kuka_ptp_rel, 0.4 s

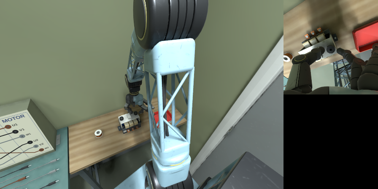R joints 20 14 2 131 -2 35 112, 498 -150 978, 0 -2 -100, -62 -78 1, 38, tips 0 -32 176, 30 124 157, 0 30 178, -30 125 157. Torso joints 489. Camera 8 154 1648, 61 -44 -66, -59 -81 0

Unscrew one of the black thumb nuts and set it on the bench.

PTP_REL {A1 -6.45, A2 0.76, A3 -7.25, A4 -0.22, A5 3.36, A6 0.09, A7 31.82}
